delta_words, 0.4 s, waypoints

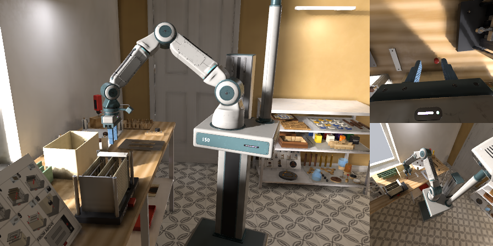R -322 458 1253, 0 100 0, -7 0 -100, 46. Base. Camera 623, 0 29 96, 100 -1 0

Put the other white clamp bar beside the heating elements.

R left 32 down 53 away 137 tipaway 0 B500500500
